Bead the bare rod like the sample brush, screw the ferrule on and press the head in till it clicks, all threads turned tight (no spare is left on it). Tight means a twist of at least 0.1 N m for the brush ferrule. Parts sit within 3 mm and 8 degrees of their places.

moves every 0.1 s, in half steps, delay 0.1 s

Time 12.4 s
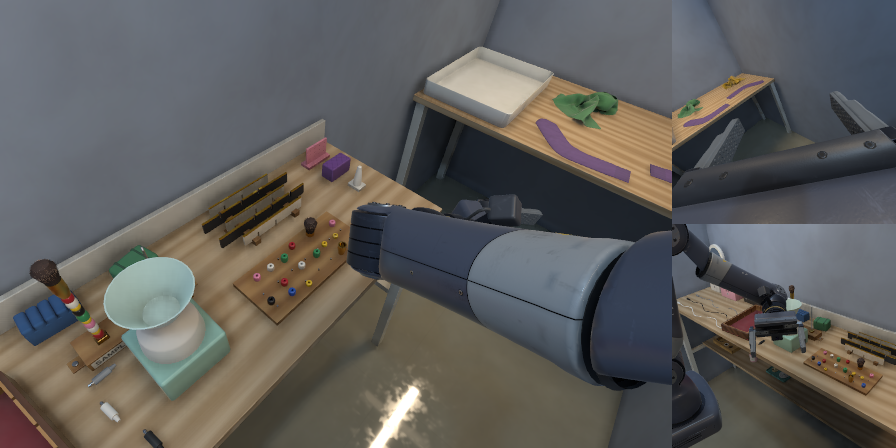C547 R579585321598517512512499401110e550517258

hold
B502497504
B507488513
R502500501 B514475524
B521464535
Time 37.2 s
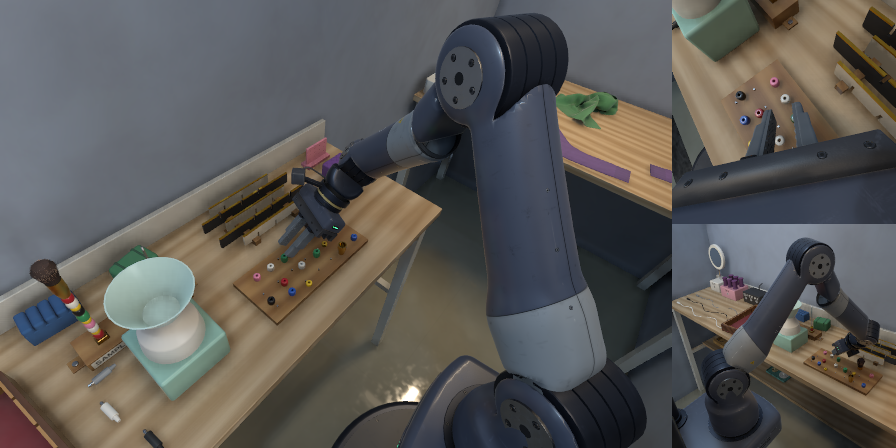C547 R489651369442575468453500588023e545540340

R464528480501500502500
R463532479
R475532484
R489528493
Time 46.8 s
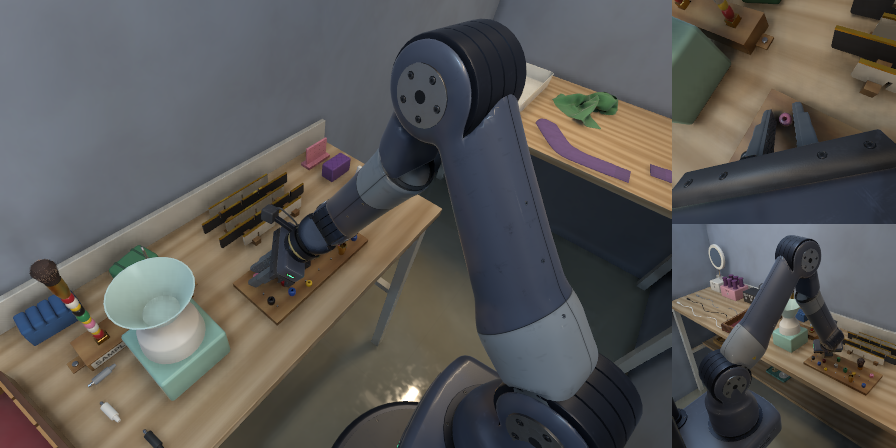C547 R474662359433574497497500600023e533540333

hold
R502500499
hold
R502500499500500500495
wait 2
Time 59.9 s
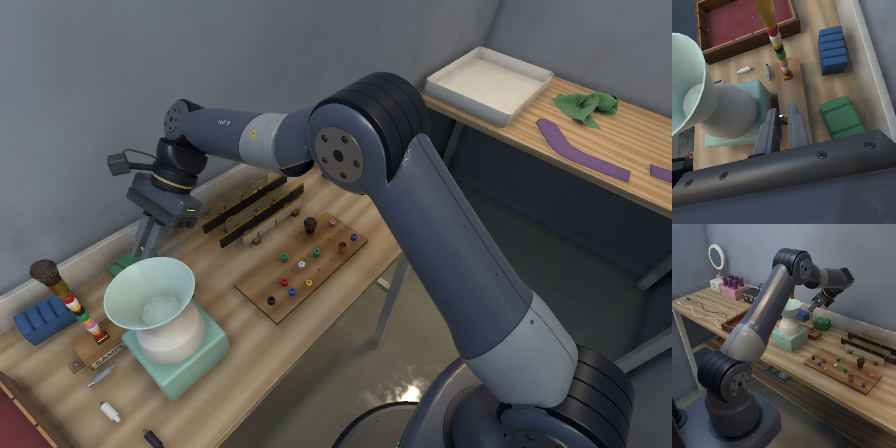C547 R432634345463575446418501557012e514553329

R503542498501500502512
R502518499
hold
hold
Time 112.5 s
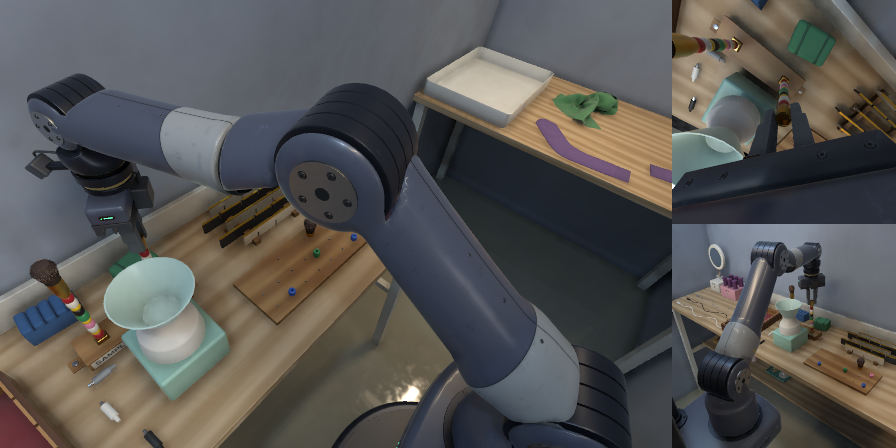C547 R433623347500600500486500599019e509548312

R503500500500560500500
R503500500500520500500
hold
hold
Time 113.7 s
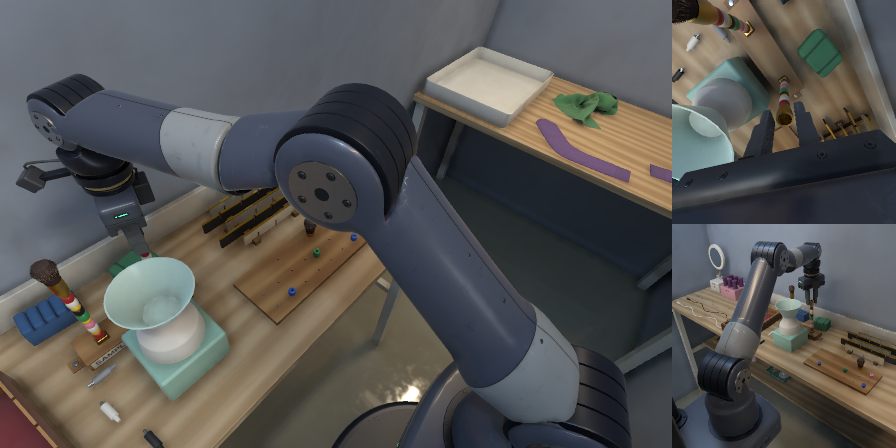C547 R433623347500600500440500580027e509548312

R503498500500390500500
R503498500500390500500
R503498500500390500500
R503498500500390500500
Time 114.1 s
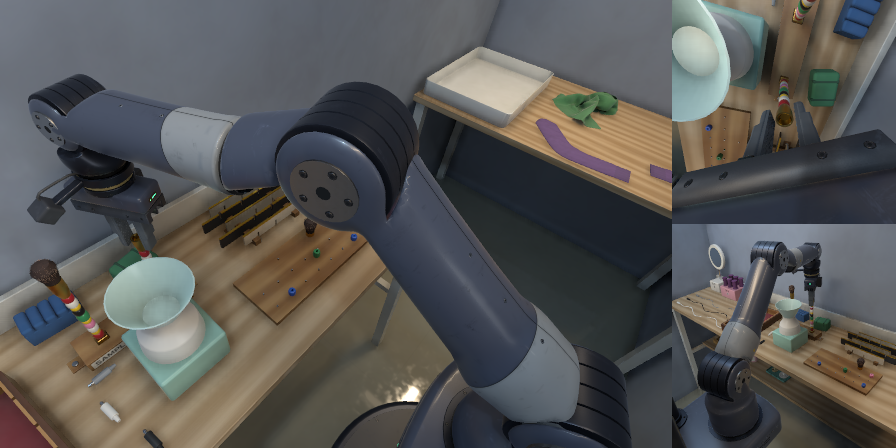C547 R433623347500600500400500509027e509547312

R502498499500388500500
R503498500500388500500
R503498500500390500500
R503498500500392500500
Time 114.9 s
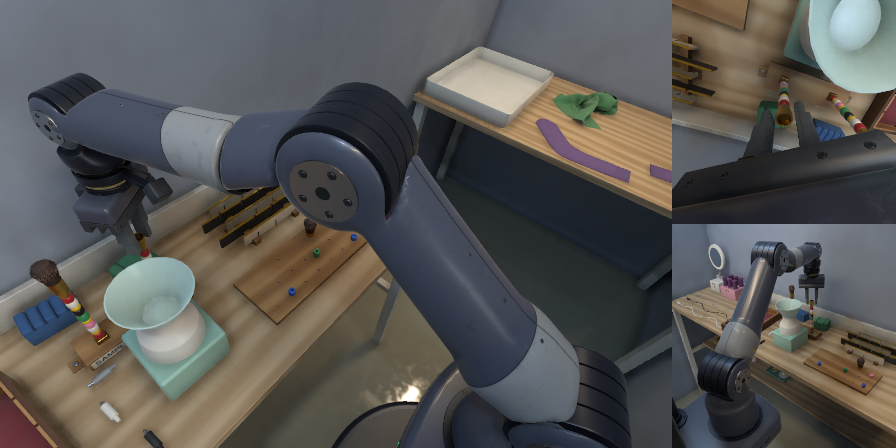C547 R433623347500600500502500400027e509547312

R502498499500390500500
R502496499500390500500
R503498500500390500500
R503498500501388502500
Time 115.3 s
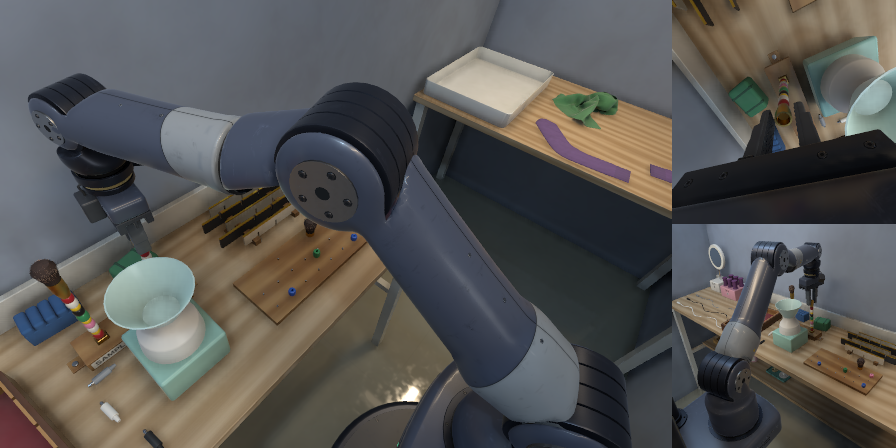C547 R433623347500600500575500434027e509547312

R503498500501390502500
R503498500500390500500
R503498500500392500500
R503500500501390502500
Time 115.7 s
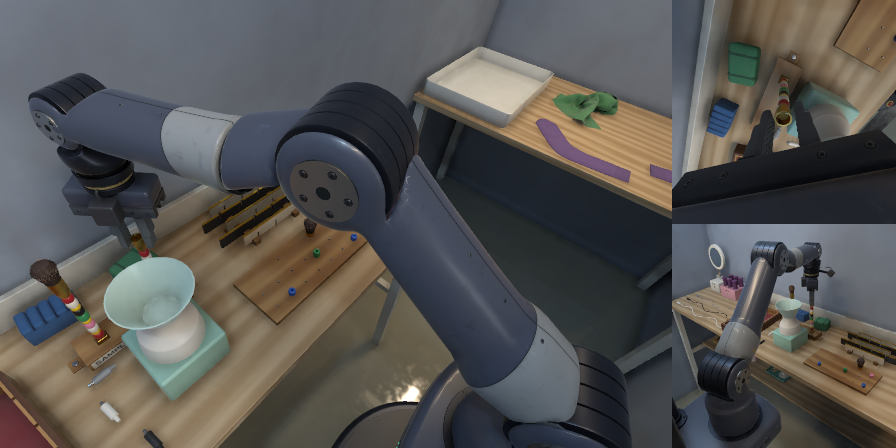C547 R433623347500600500599500512027e509547312

R503498500501388502500
R502498499500396500473
R502500499500438500500
R503500500500486500500
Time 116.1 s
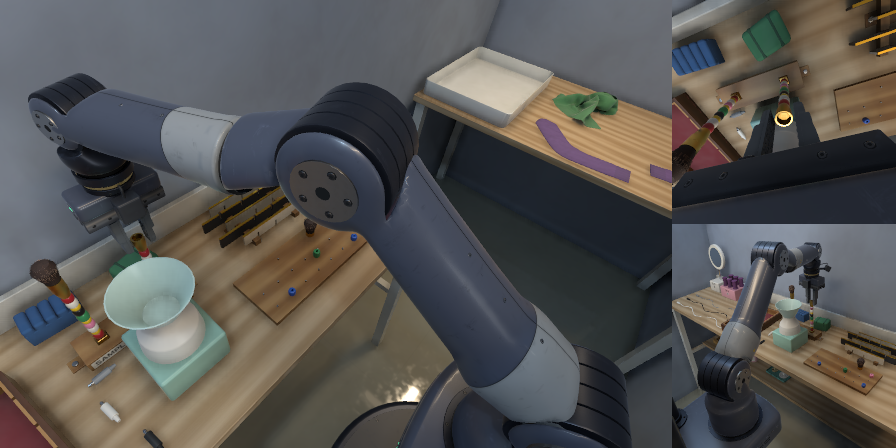C547 R433623347500600500563500578021e509547312

R503500500500544500500
R503500500500588500500
R503500500500606500500
R503500500500610500500
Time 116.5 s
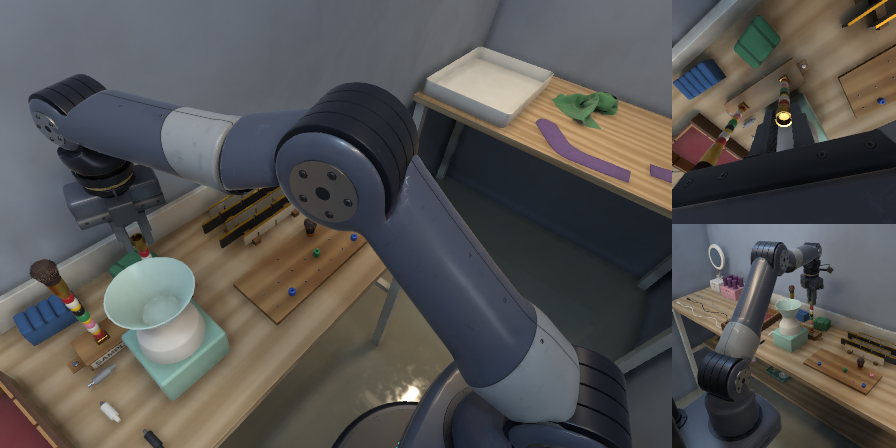C547 R433623347500600500589500547019e509547312

R503500500500612500500
R503500500500610500500
R503500500499610498500
R503500500499610498500
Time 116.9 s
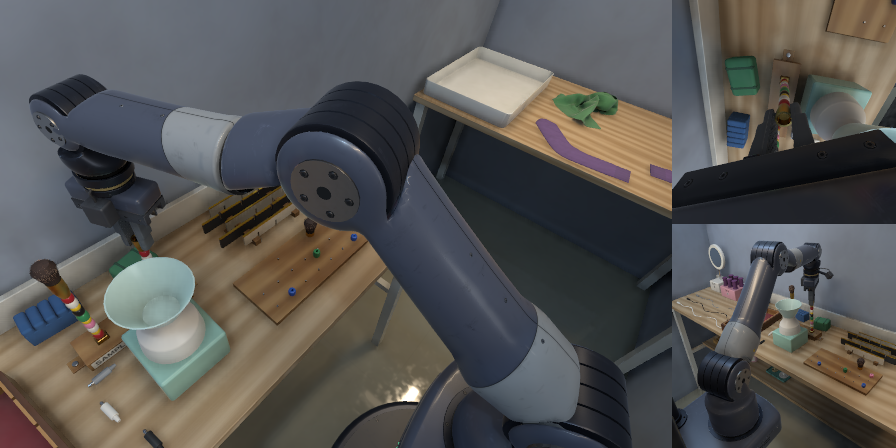C547 R433623347499600500594501465019e509547312

R504500499499612498500
R504500499500610500500
R504500499500610500500
R503500500497610500500
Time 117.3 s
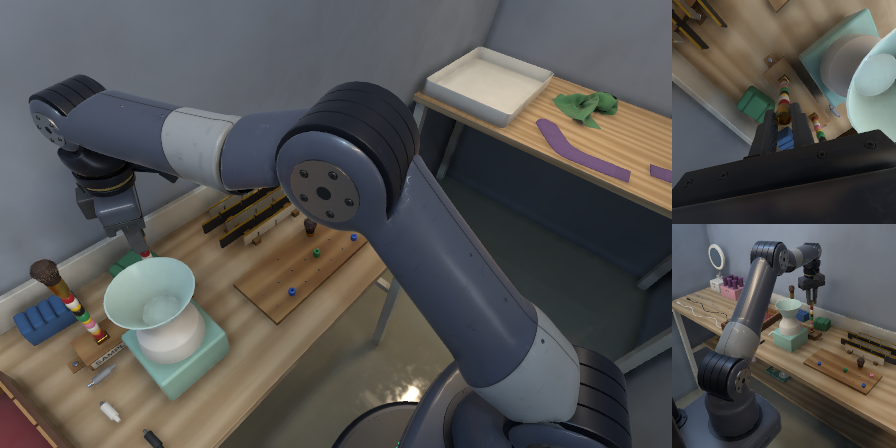C547 R433623347500600501537501407019e509547312

R503500500497610500500
R502500499499610498500
R503500498500610500500
R503500498498610501500
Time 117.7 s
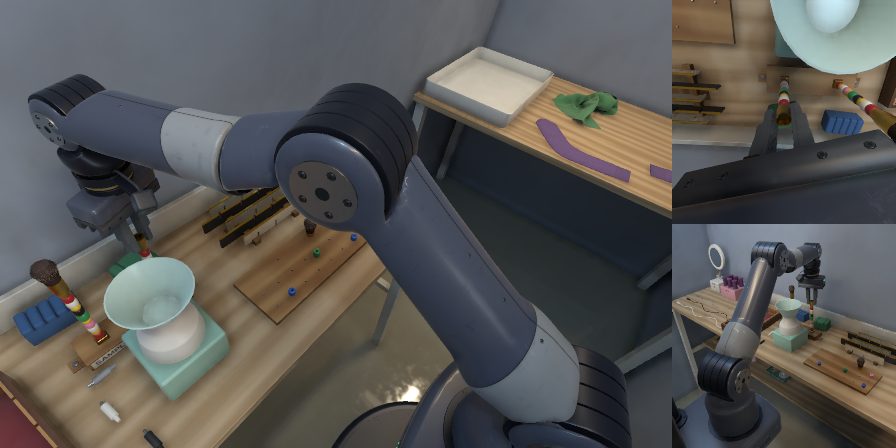C547 R433624347500600501456501410019e509548312

R503500500498612501500
R503500500498612501500
R502500499498610501500
R502500499498610501500
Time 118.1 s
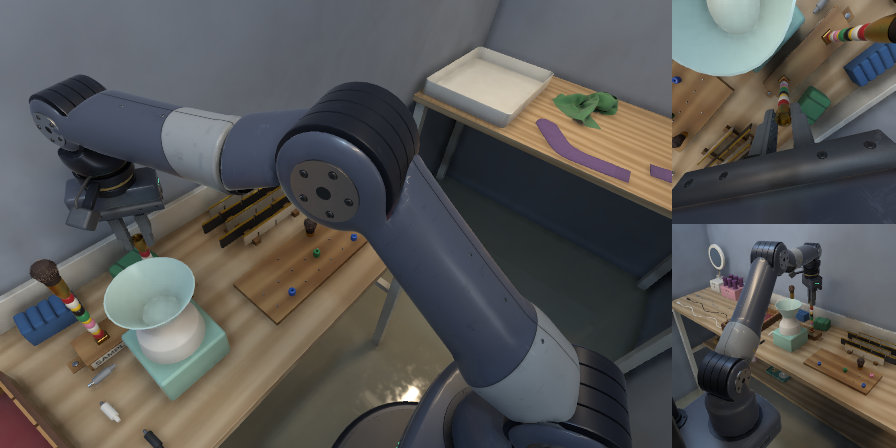C547 R433624347500600500404500473019e509547312

R502500499500610500500
R503500500498610501500
R503500500498610501500
R501500502500610500500
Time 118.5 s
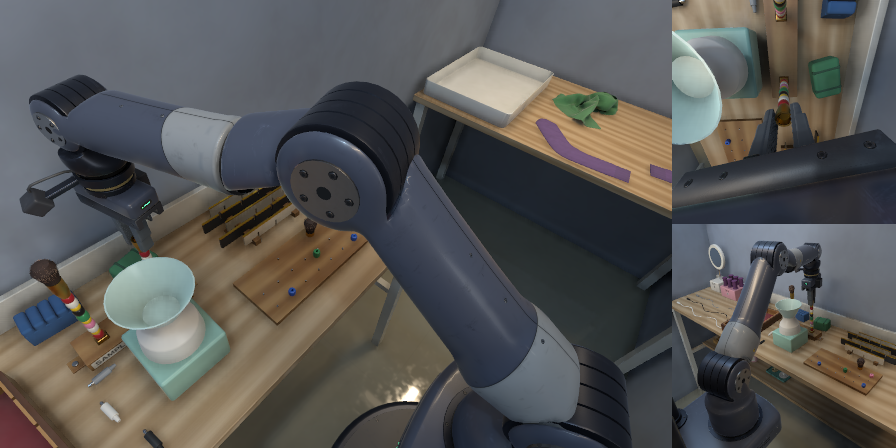C547 R433624347500600500415500553019e509547312

R500500500500610500500
R502500499500610500500
R503500500500610500500
R503500500500604500500
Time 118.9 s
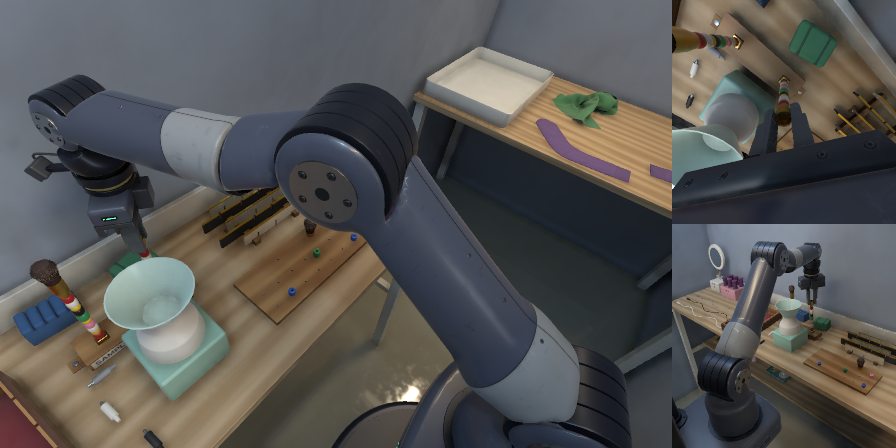C547 R433624347500600500483500599019e509548312

R503500500500564500500
R503500500500522500500
hold
hold
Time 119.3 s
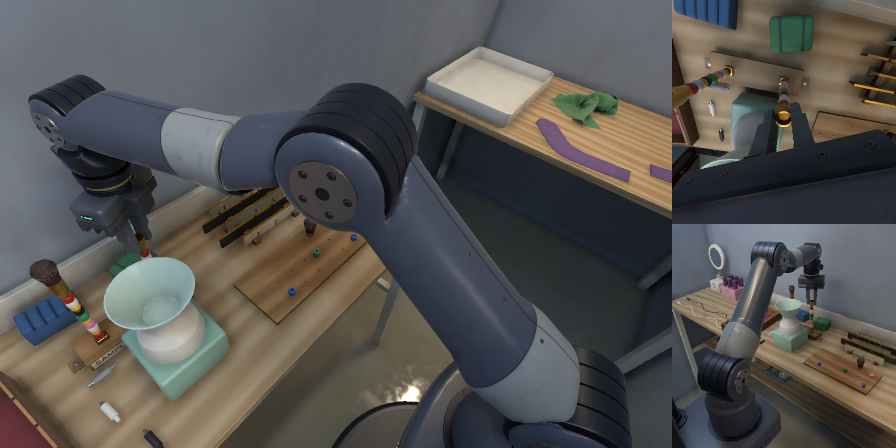C547 R433624347500600500522500598019e509548312

R503500500500500500510
R503498500500500500508
hold
hold
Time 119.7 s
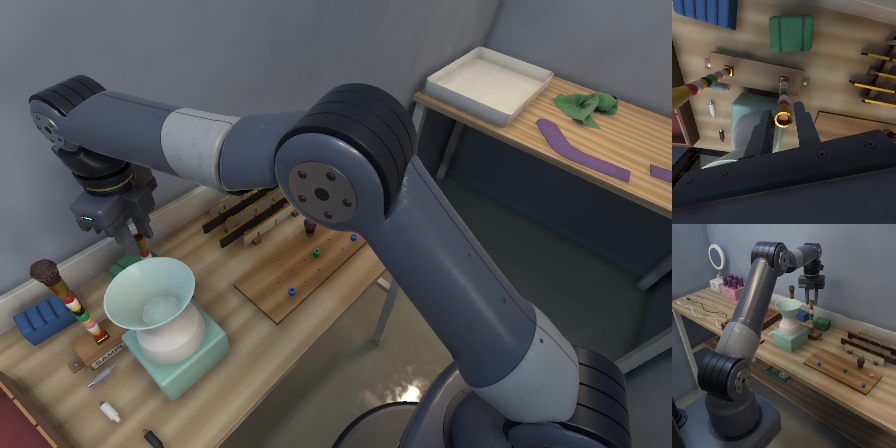C547 R433624347500600500522500597027e509548312

R502496499500492500500
R502498499500452500500
R503498500501410502500
R503498500501394502500
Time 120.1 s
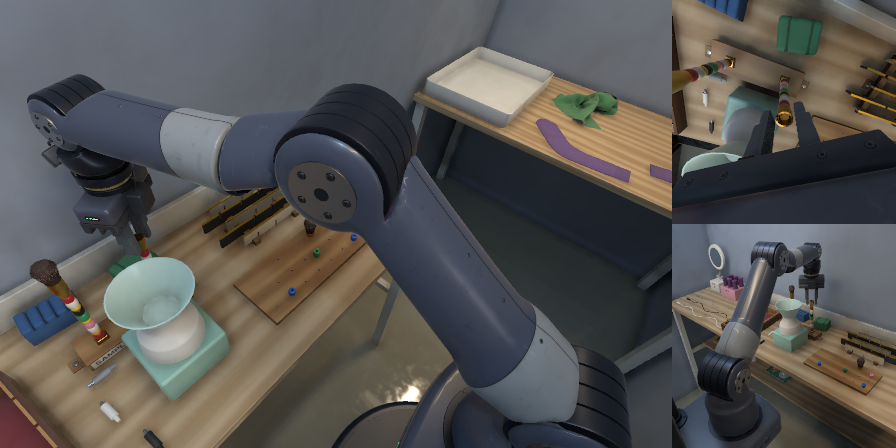C547 R433624347500600500498500600027e509548312

R503498500500390500500
R503498500500390500500
R503498500500390500500
R503498500500390500500
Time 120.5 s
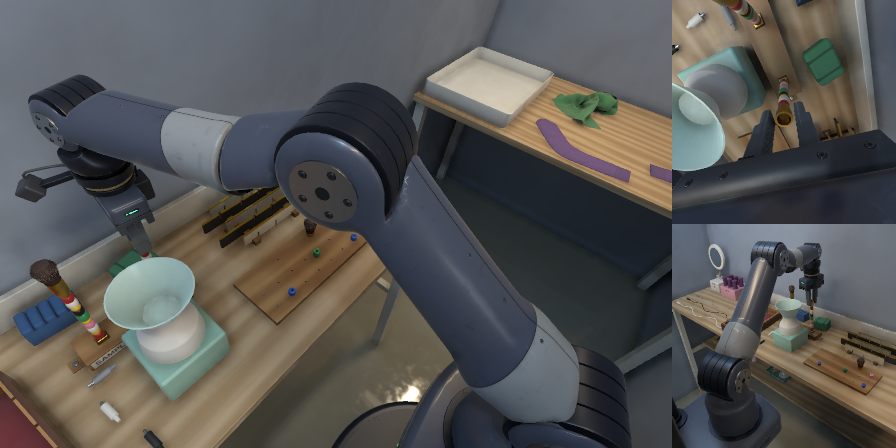C547 R433624347500600500424500566027e509547312

R502498499500390500500
R503498500500392500500
R503498500500392500500
R503498500500390500500
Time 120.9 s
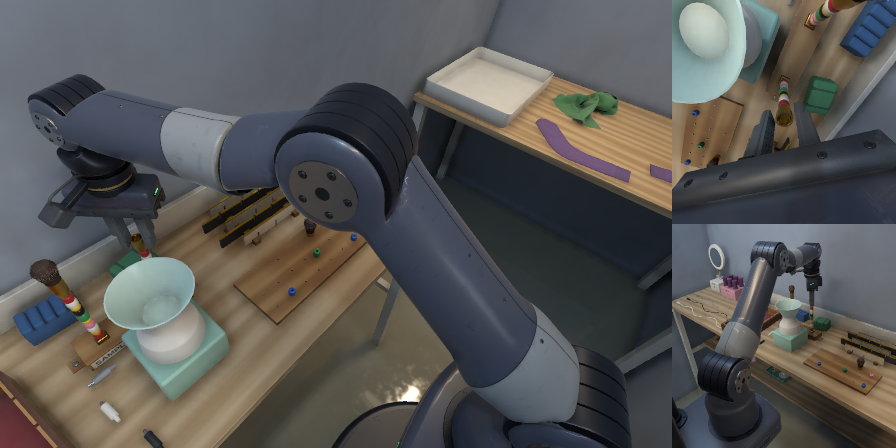C547 R433623347500600500401500488027e509547312

R503498500500390500500
R503498500500388500500
R503498500500390500500
R502500499500390500500
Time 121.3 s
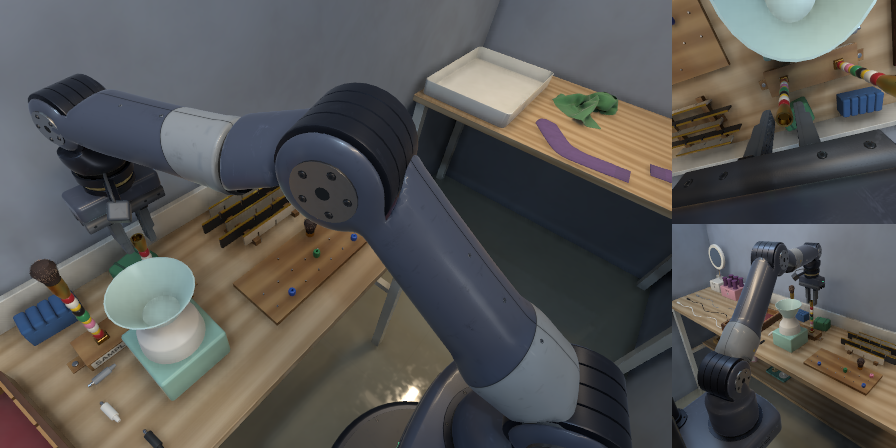C547 R433623347500600500434500425027e509547312

R502500499501390502500
R503498500501390502500
R503496500500390500500
R503498500500390500500
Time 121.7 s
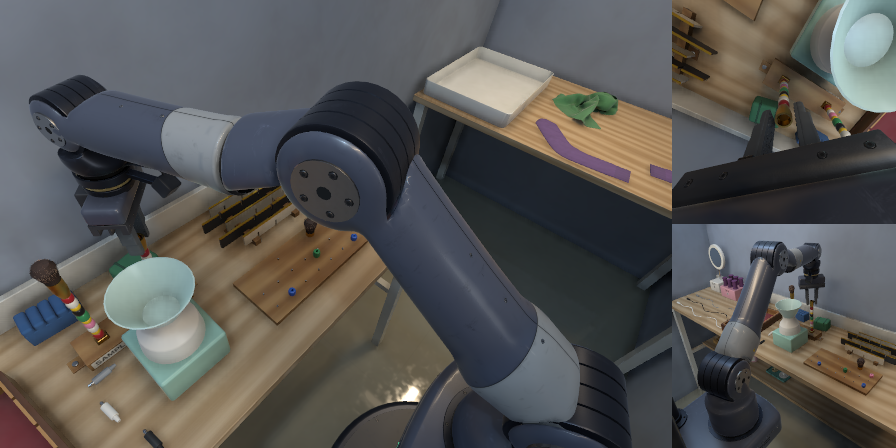C547 R433623347500600500522500402027e509547312

R503500500500390500500
R503498500500390500500
R503498500500390500500
R503498500501388502500
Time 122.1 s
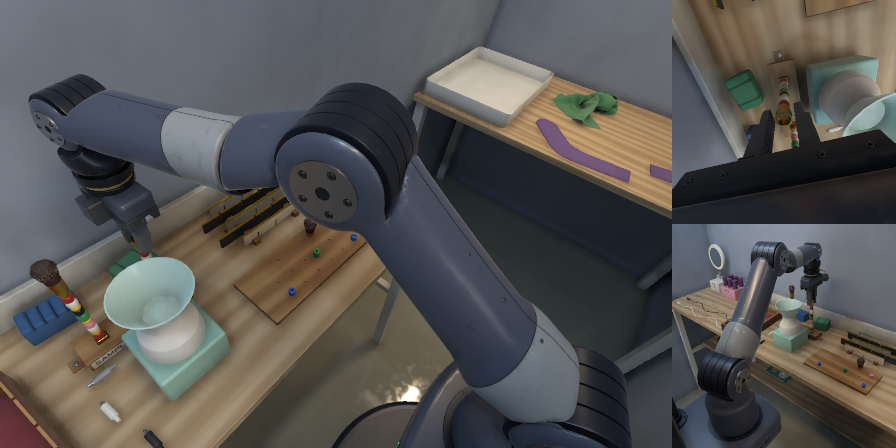C547 R433624347500600500587500451027e509547312

R503498500501390502500
R502498499500392500500
R502498499500388500500
R503498500501388502500
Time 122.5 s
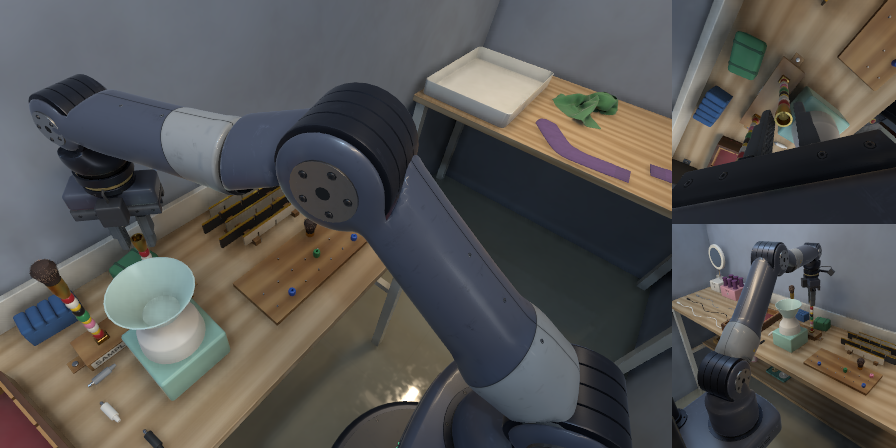C547 R433624347500600500595500532027e509547312

R503498500501398502473
R503500500500438500500
R503500500500484500500
R503500500500542500500
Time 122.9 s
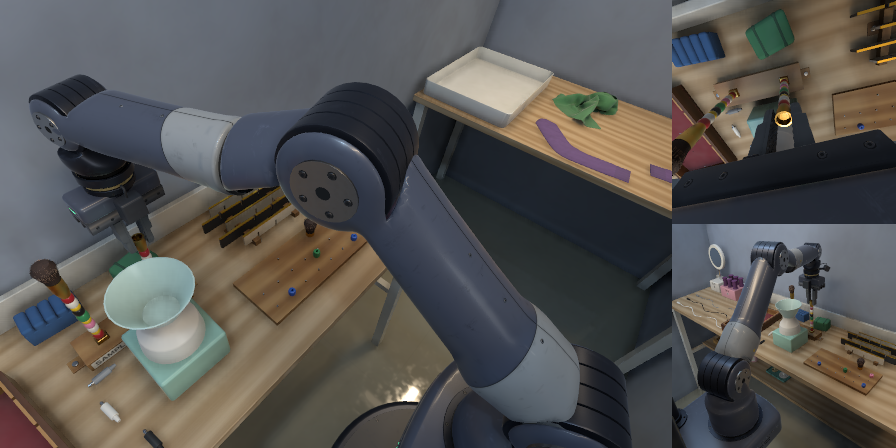C547 R433624347500600500561500579019e509547312

R503500500500588500500
R503500500500608500500
R503500500500612500500
R503500500500610500500
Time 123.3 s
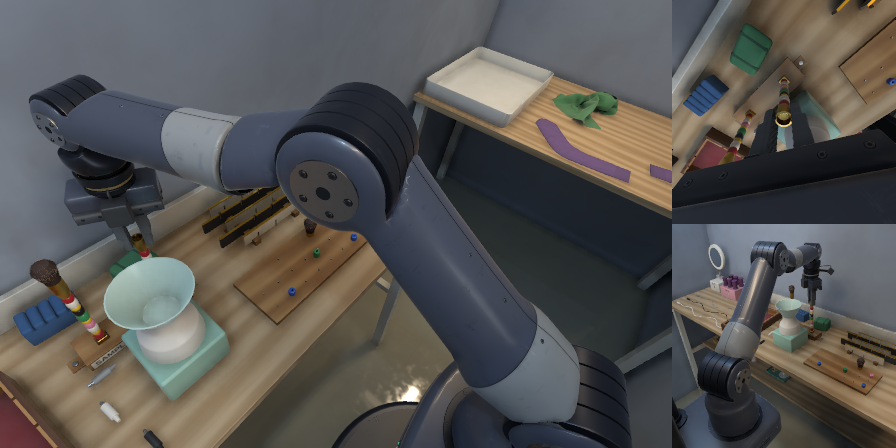C547 R433624347500600500596500527018e509547312

R503500500500610500500
R503500500500612500500
R503500500500610500500
R503500500500610500500
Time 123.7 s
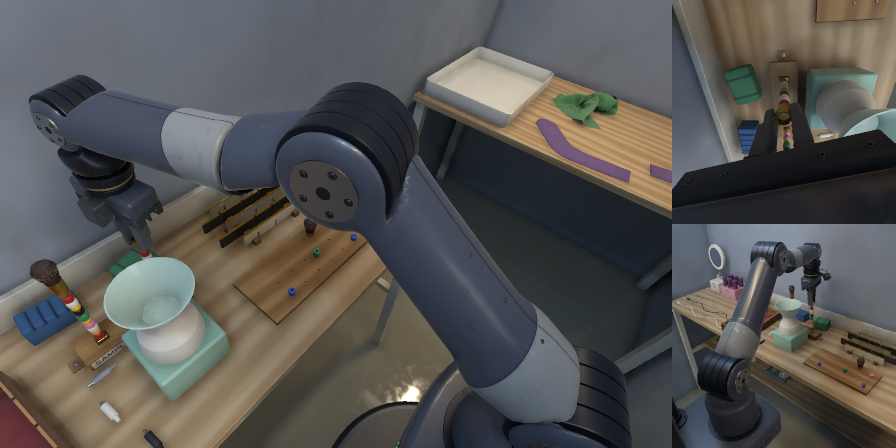C547 R433624347500600500589500455018e509547312

R503500500500608500500
R503500500498610501500
R503500500498610501500
R502500499500610500500
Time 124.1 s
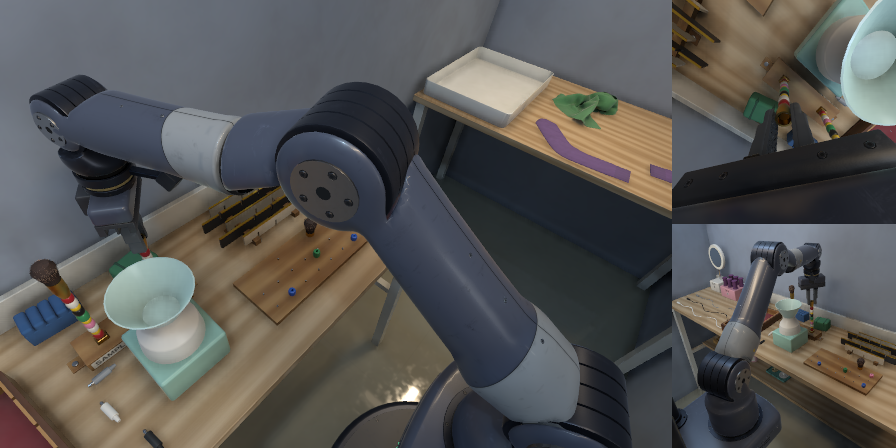C547 R433624347500600500517500401018e509547312

R502500499500612500500
R503500500498612501500
R503500500498610501500
R502500499498610501500
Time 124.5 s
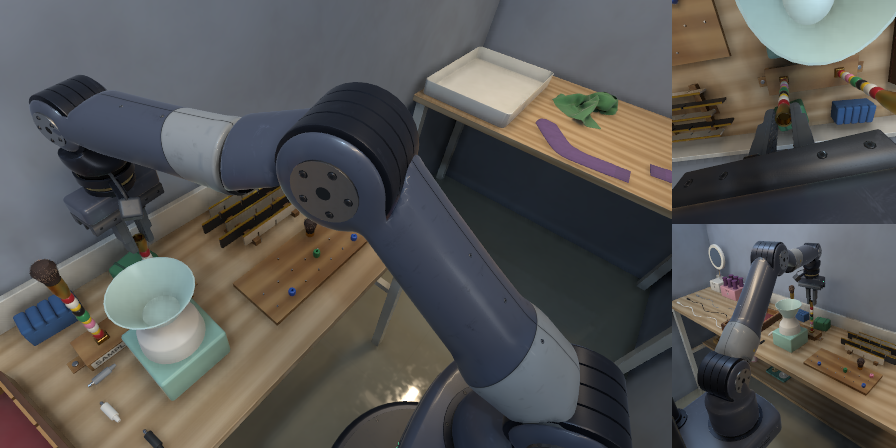C547 R433624347500600500438500422018e509547312

R502500499500610500500
R502500499500610500500
R503500500498610501500
R503500500498610501500
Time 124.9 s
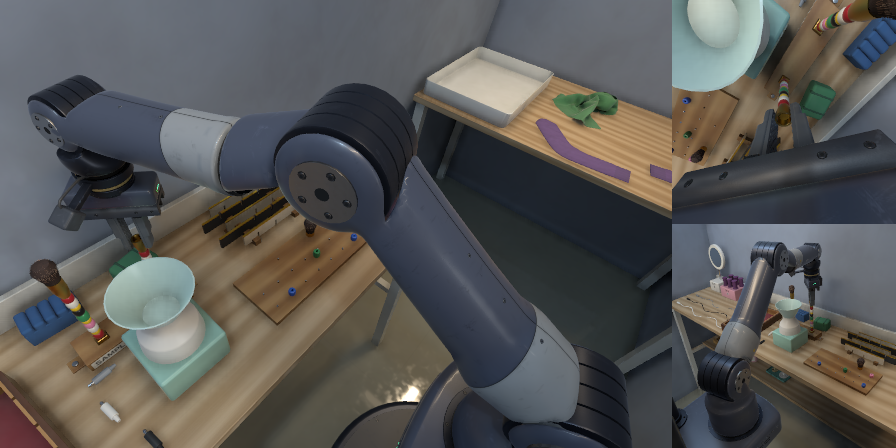C547 R433624347500600500400500494018e509548312

R502500499500610500500
R502500499500610500500
R503500500498610501500
R503500500498610501500
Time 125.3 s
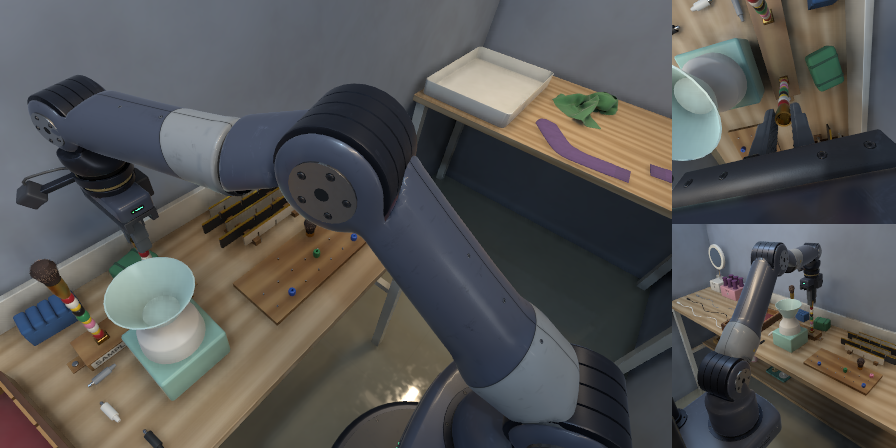C547 R433624347500600500429500570018e509548312

R502500499500610500500
R502500499500610500500
R503500500500604500500
R503500500500564500500
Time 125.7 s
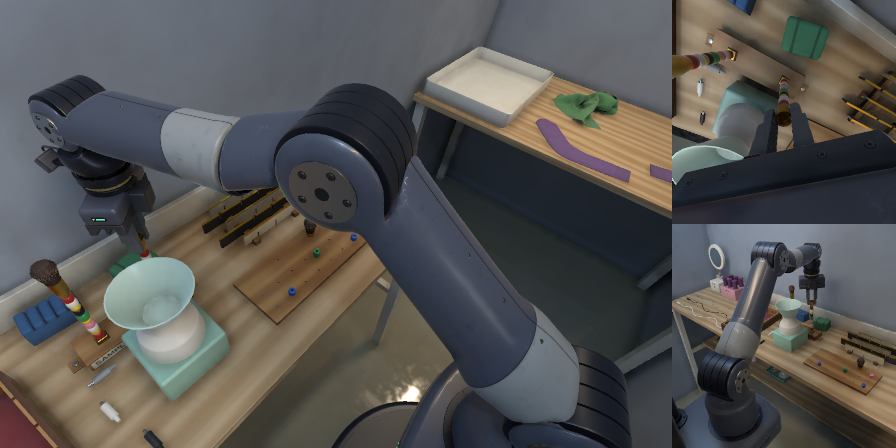C547 R433624347500600500494500600018e509548312

hold
hold
hold
R503498500500500500510
R503498500500492500508
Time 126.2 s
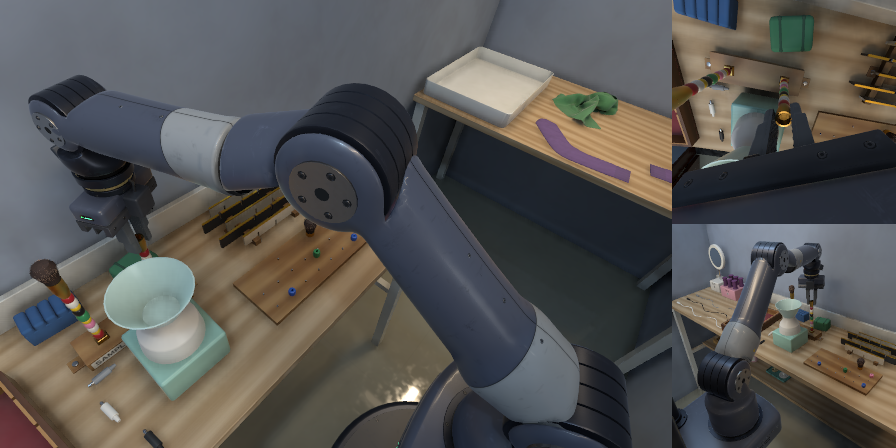C547 R433624347500600500522500598018e509548312

R503498500500452500500
R503496500501412502500
R503496500501394502500
R503498500500390500500
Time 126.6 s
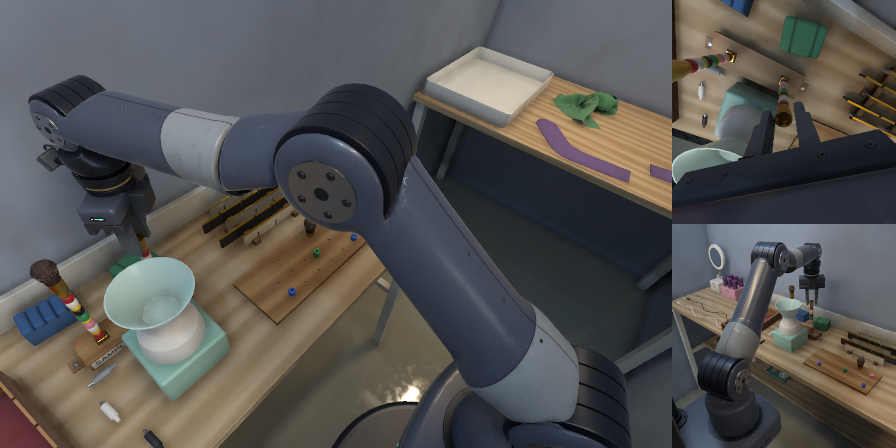C547 R433624347500600500487500599026e509547312

R502498499500390500500
R502498499500390500500
R504498499500390500500
R503498500500390500500
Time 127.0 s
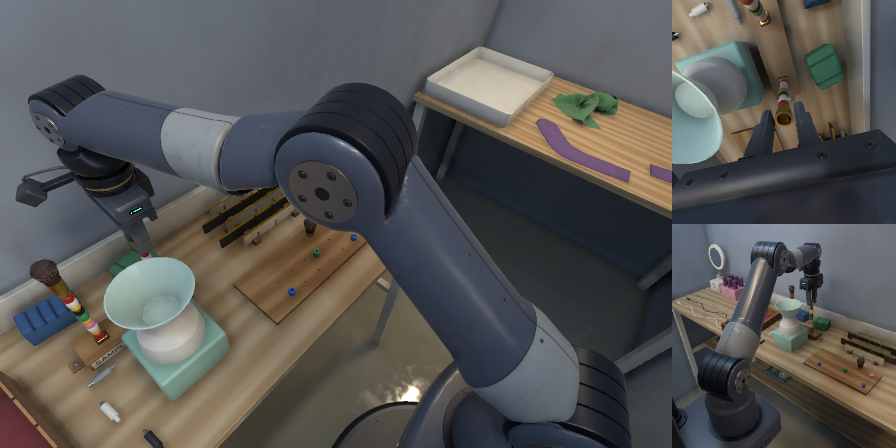C547 R433624347500600500418500557026e509547312

R503498500500390500500
R503498500500390500500
R503498500500390500500
R503498500500392500500
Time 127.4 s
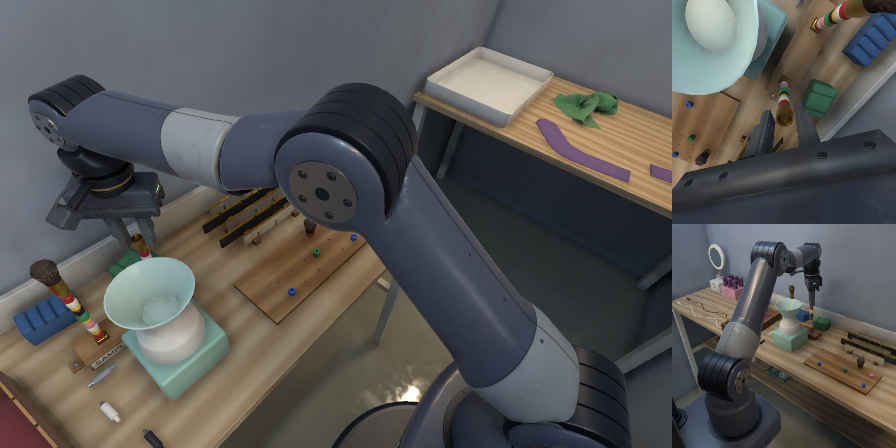C547 R433624347500600500403500477026e509547312

R503500500500390500500
R503500500500390500500
R502498499500390500500
R502498499501390502500
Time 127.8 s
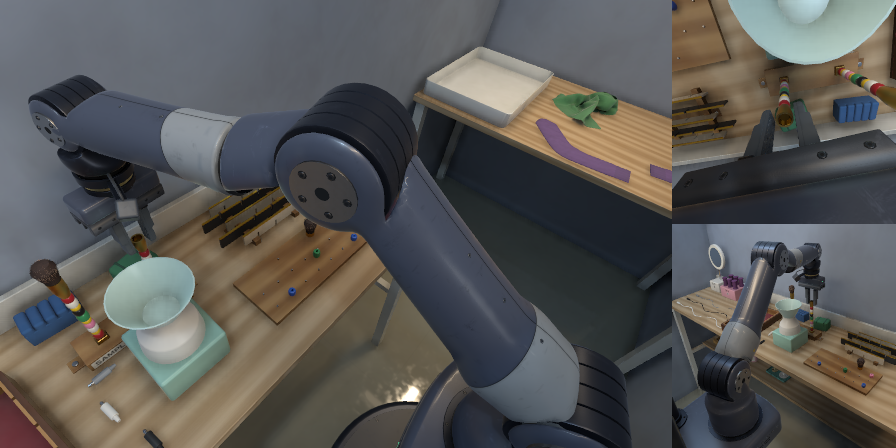C547 R433624347500600500452500412026e509548312

R503498500501388502500
R503498500500390500500
R501498502500390500500
R503498500500390500500
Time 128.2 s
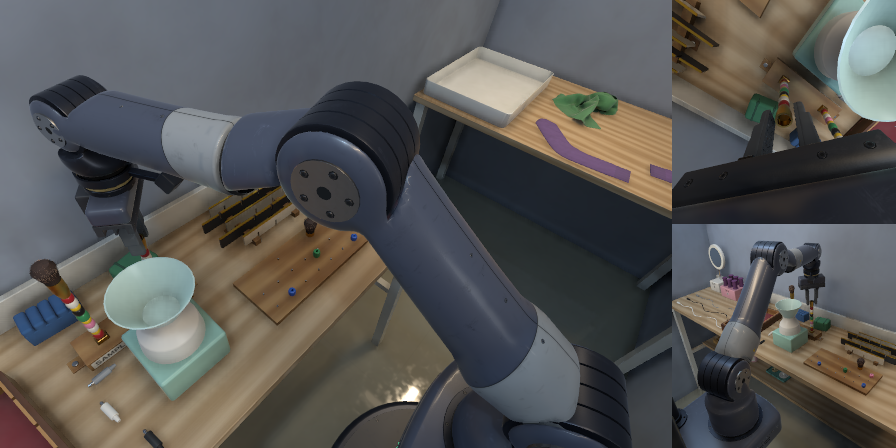C547 R433624347500600500532500405026e509547312

R503498500500390500500
R503498500500388500500
R503498500501390502500
R503498500501390502500
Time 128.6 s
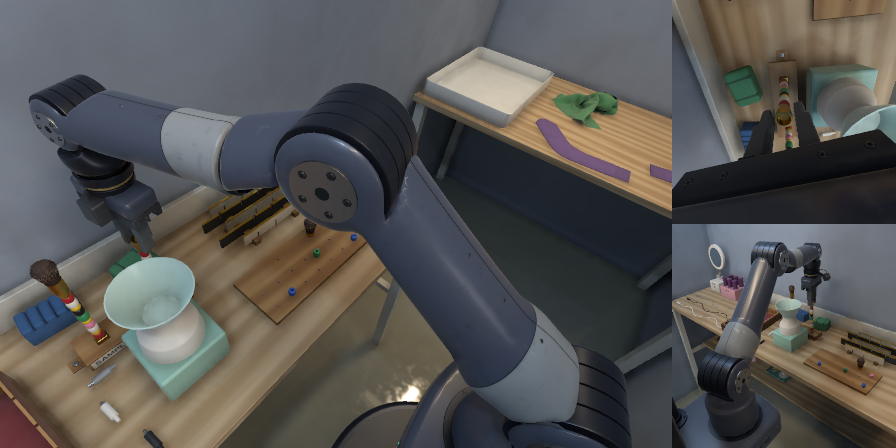C547 R433624347500600500592500461026e509548312

R502498499500392500500
R502498499500392500500
R503498500501390502500
R503498500501396502473
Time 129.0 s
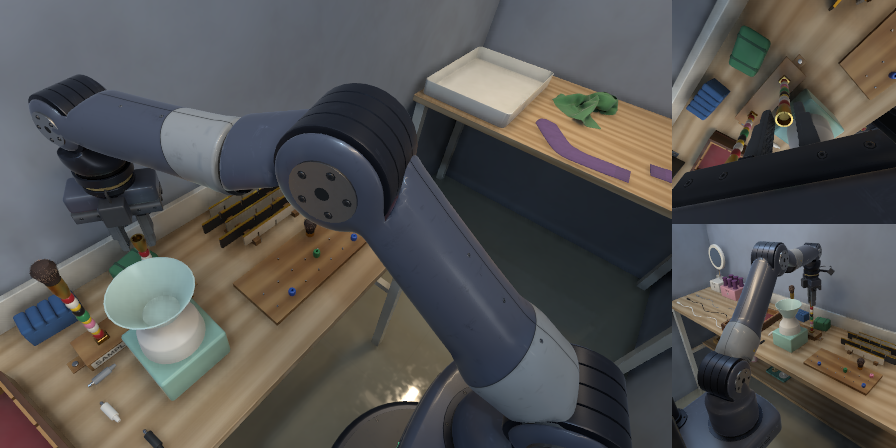C547 R433624347500600500591500541026e509548312

R503500500500436500500
R503500500500486500500
R503500500500544500500
R503500500500588500500
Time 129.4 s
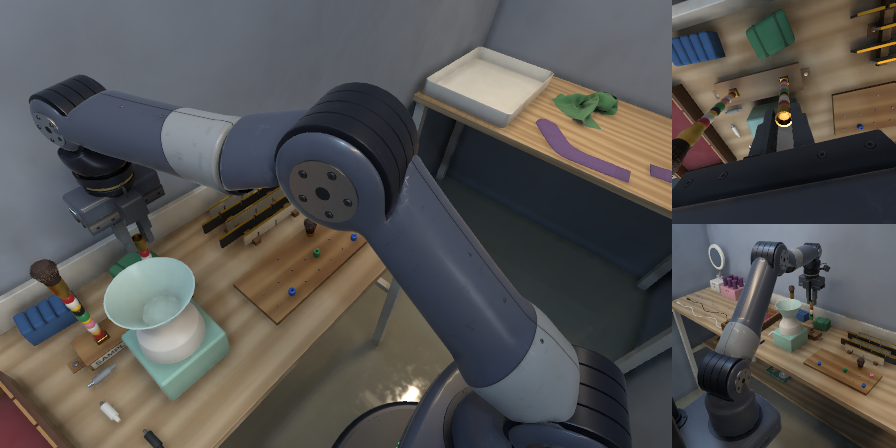C547 R433624347500600500562500579018e509547312

R503500500500606500500
R503500500500610500500
R503500500500612500500
R503500500500610500500
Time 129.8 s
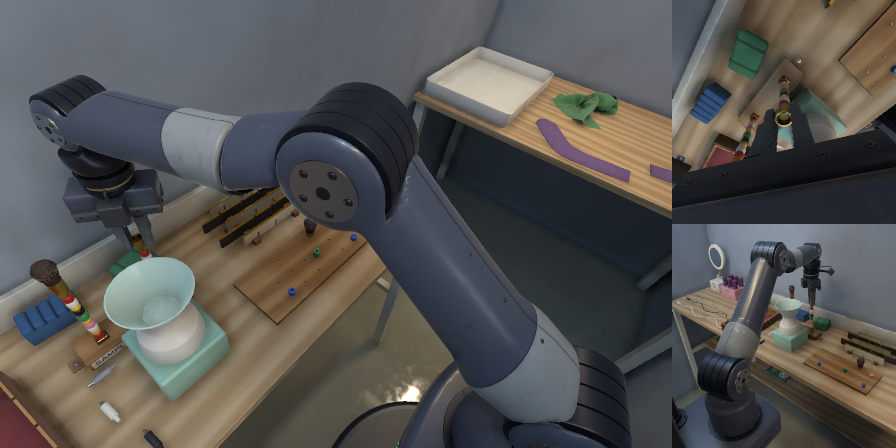C547 R433624347500600500599500516018e509547312

R503500500500610500500
R503500500500610500500
R503500500498610501500
R503500500498610501500
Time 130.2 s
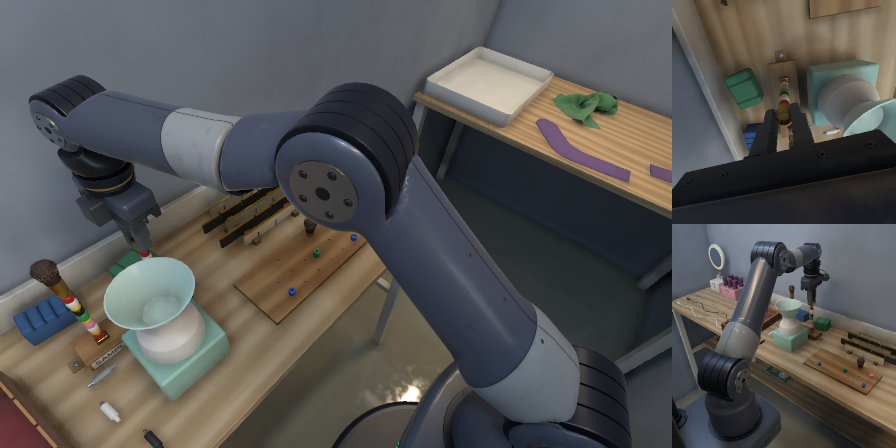C547 R433624347500600500578500438018e509547312

R502500499500610500500
R502500499500610500500
R502500499498610501500
R503500500498610501500
